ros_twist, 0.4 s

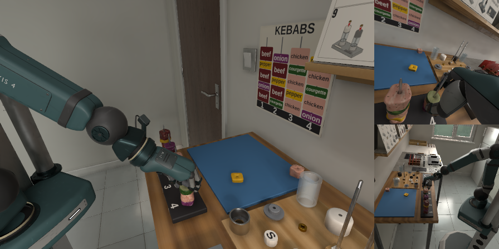R 463 224 69, -1 33 -94, 100 2 0, 19, tips 15 22 125, 15 69 126, 6 44 65. Base. Camera 654 -104 406, -42 81 -41, 90 43 -9

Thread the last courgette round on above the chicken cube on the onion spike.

twist: {linear: {x: 0.002, y: -0.001, z: 0.055}, angular: {x: 0.00, y: 0.00, z: 0.00}}
gripper: {position: 0.030}
thumb: {thumb_x: 0.000, thumb_y: -0.015, thumb_z: 0.000}
index: {index_x: 0.000, index_y: 0.022, index_z: 0.000}
middle: {middle_x: 0.000, middle_y: 0.001, middle_z: 0.016}
cmd_vel: {linear: {x: 0.000, y: 0.000}, angular: {z: 0.000}}
